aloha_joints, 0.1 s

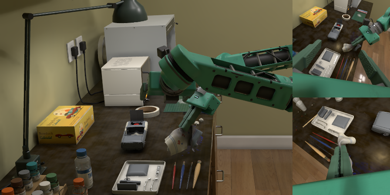R joints -22 -52 52 86 35 -52 164, 396 -11 91, 54 49 -69, 67 -74 0, 2. L joints 16 -28 42 96 101 -120 141, 422 143 252, 28 -81 -51, -96 -26 -12, 104. Torso joints 505. Base. Camera 258 1302 606, 17 -94 -29, -98 -16 -7
[0.283, -0.484, 0.727, 1.668, 1.760, -2.096, 2.466, 1.00, -0.382, -0.899, 0.914, 1.501, 0.607, -0.902, 2.862, 0.02, 0.505, 0.000, 0.000, 0.000]

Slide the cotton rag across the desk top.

[0.283, -0.484, 0.727, 1.668, 1.760, -2.096, 2.466, 1.00, -0.380, -0.898, 0.914, 1.501, 0.610, -0.902, 2.859, 0.05, 0.505, 0.000, 0.000, 0.000]
